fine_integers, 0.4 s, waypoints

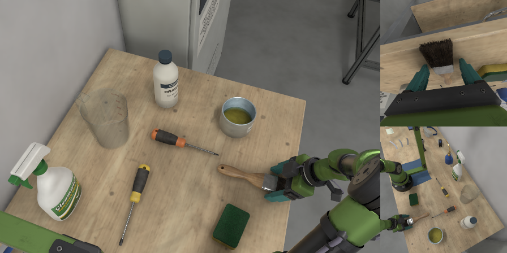R 338 -46 919, 1 47 -88, -100 1 0, 74. Camera -60 102 1732, 52 13 -85, 30 -95 4
33755,-4628,91894,-19367,19600,4813,7406

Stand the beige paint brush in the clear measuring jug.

33792,-4660,91915,-19399,19574,4815,2584
